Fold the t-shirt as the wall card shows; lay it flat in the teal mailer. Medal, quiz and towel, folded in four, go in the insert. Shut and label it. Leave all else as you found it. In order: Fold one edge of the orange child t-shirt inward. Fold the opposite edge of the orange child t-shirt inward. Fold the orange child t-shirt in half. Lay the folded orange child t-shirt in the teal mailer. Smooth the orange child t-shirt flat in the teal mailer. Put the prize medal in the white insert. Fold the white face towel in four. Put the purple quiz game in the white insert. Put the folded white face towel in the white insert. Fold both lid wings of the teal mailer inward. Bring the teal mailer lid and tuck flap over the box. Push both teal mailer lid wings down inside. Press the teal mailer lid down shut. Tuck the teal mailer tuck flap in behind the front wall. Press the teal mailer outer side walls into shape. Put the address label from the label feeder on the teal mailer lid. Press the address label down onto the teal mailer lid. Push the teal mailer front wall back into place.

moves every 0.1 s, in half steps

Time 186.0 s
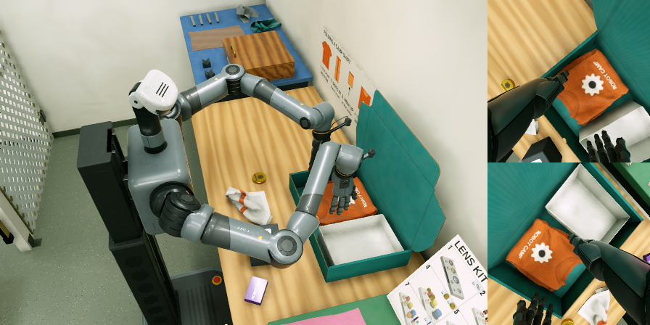C544 R565755489482562576512579439027t558603574i533640600m506653601r478644597e512724400 L563757501516561422515421441026t558396574i533360601m506348602r478356597e478695567

R510534507488500504500 L512534499510502507500
R509540506488500504500 L512538499510500507500
R506542505490500503500 L508540501510500507500
R503540505490500500500e503500518 L506540501509500506500
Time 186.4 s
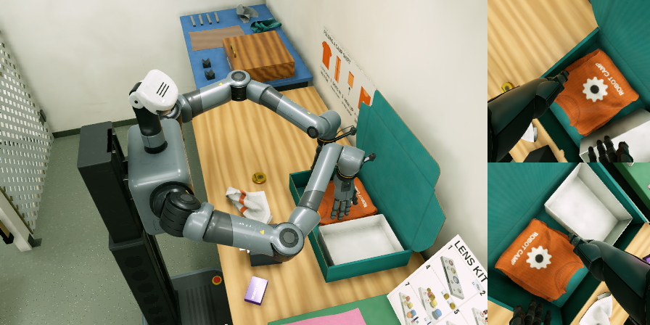C544 R567764490480567571510573433027t558603574i533640600m506653601r478644597e513725406 L565765502511567427519426435026t558396574i533360601m506348602r478356597e483698561

R501538502490500500500e502500513 L503540500510500503500
R500540500492500499500 L500540500508500501500
R499542498492500499500 L499540498508500501500
R499542498493500497500 L500540500508500501500e508510484
